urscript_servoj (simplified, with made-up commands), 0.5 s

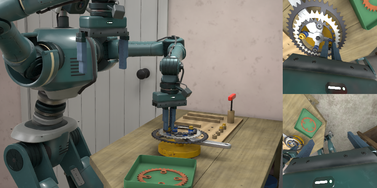R joints 147 57 -128 83 -63 106 -138, 436 -400 1206, 0 1 -100, -39 -92 0, 110. L joints 94 17 -98 92 93 -83 34, 448 19 950, 0 0 -100, -65 -76 0, 12. Torso joints 402. Base. Camera 945 -1261 1339, -42 89 -20, 90 43 1
right: servoj([2.5576, 0.9918, -2.2273, 1.4401, -1.1058, 1.8507, -2.4027])
right: rq_move(0)
left: servoj([1.6355, 0.2984, -1.7122, 1.6136, 1.6288, -1.4466, 0.5940])
left: rq_move(228)
set_torso([0.402])
set_base([0.000, 0.000, 0.0000])

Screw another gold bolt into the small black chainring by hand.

right: servoj([2.5579, 0.9892, -2.2267, 1.4354, -1.1047, 1.8531, -2.4048])
left: servoj([1.6243, 0.2978, -1.6977, 1.6097, 1.6192, -1.4575, -0.4357])
left: rq_move(236)
set_torso([0.401])
set_base([0.000, 0.000, -0.0001])
